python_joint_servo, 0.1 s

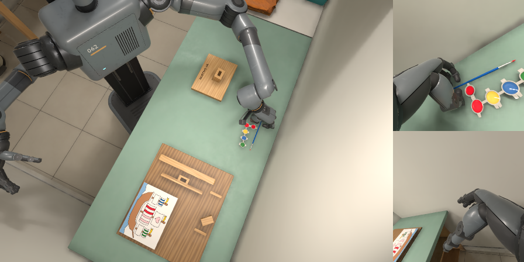R joints -48 7 65 134 -99 52 -140, 282 -505 911, 82 29 -49, 33 -94 -1, 96, tips 17 -13 122, 29 106 123, 6 107 125, -18 107 121. L joints 46 63 -42 86 -139 76 -112, 644 318 759, 1 0 -100, -80 -60 0, 7, tips 17 -30 107, 25 -63 109, 6 -44 75, -13 -40 67. Torso joints 508. Camera 675 -83 1654, -19 17 -97, 63 78 1
right.servo_j([-0.831, 0.114, 1.127, 2.342, -1.725, 0.908, -2.445])
right.gripper.move(0.096)
right.move_thumb(0.017, -0.013, 0.122)
right.move_index(0.029, 0.106, 0.123)
right.move_middle(0.006, 0.107, 0.125)
right.move_ring(-0.018, 0.107, 0.121)
left.servo_j([0.796, 1.091, -0.734, 1.508, -2.428, 1.328, -1.954])
left.gripper.move(0.007)
left.move_thumb(0.017, -0.030, 0.107)
left.move_index(0.025, -0.063, 0.109)
left.move_middle(0.006, -0.044, 0.075)
left.move_ring(-0.013, -0.040, 0.067)
torso.move(0.508)

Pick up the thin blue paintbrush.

right.servo_j([-0.831, 0.115, 1.126, 2.343, -1.727, 0.908, -2.443])
left.servo_j([0.795, 1.090, -0.735, 1.505, -2.429, 1.326, -1.955])
left.gripper.move(0.000)
left.move_thumb(0.017, -0.034, 0.107)
left.move_index(0.025, -0.058, 0.109)
